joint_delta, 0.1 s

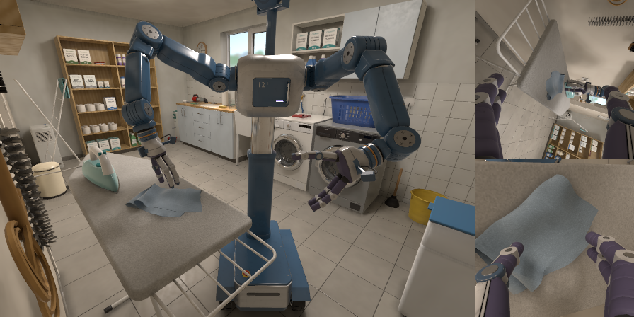R joints 139 52 102 -38 -38 -49, 476 -384 972, 3 28 -96, 71 67 21, 86, tips 0 -52 152, 12 49 150, -12 53 150. L joints 109 3 67 73 -71 43, 651 37 1052, 5 -91 -40, 1 -40 92, 126, tips 0 76 146, 12 -74 147, -12 -74 147. Torso joints 838. Camera 1152 -136 1296, -94 -1 -34, -1 100 0

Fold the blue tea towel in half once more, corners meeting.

R500508488461479469489t500508500i500494499m500494499 Lt500500499i500501500m500500500
